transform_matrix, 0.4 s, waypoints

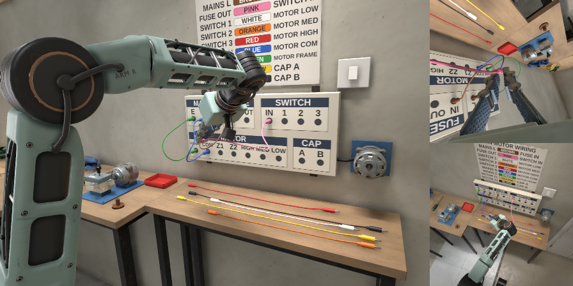R 552 71 250, 41 69 -60, -86 51 0, 11. Base. Camera -86 -352 412, 83 50 -23, 50 -86 -6
matrix: -0.302 -0.859 0.413 0.552 -0.513 0.512 0.689 0.071 -0.804 -0.004 -0.595 0.250; gripper: 0.011
base: 0.000 0.000 0.000

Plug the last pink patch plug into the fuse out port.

matrix: -0.446 -0.615 0.651 0.597 -0.353 0.789 0.503 0.024 -0.823 -0.005 -0.569 0.267; gripper: 0.000
